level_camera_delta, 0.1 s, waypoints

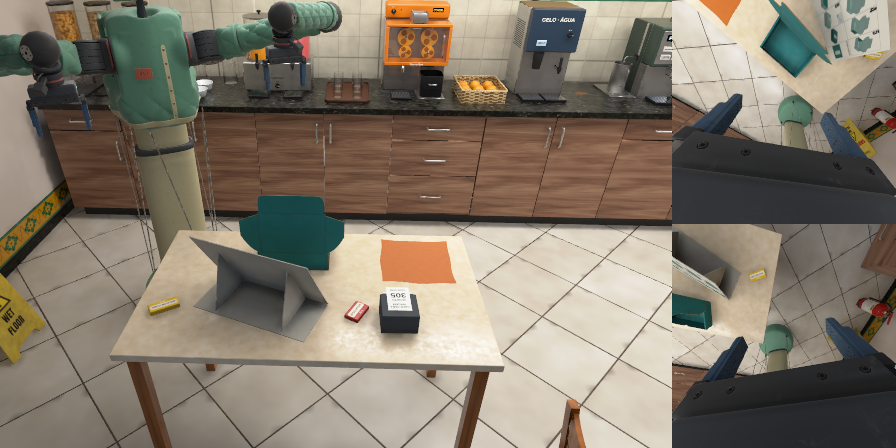R -742 497 1267, 0 100 0, -91 0 -42, 110. L -165 473 1610, 0 100 0, -91 0 -42, 110. Base. Camera 1136, 0 54 84, 100 -1 0

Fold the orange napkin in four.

R501500500 L501501500500500500500 B505553438
